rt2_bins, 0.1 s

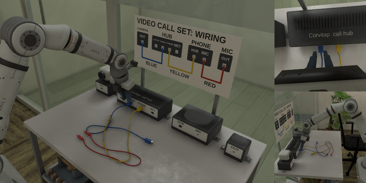R 668 -20 71, 28 3 -96, 7 -100 -1, 21. Base. Camera -12 -707 668, 64 58 -50, 68 -73 1

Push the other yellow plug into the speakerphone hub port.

0 120 132 131 138 135 153 207 128 128 128
